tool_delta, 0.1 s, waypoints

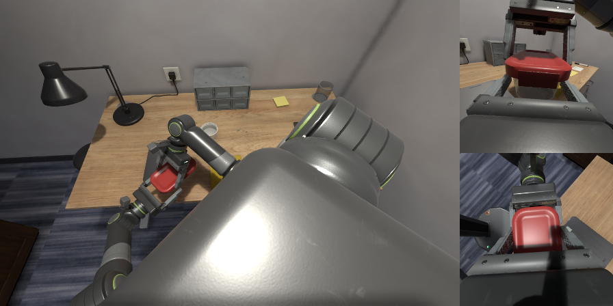R -224 635 302, -36 84 -41, -75 0 66, 97. L -230 681 295, 66 0 75, 75 0 -66, 103. Camera 1547, 0 85 53, 100 0 0

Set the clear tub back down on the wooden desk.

R489499490500500500463 L502500489500499500500
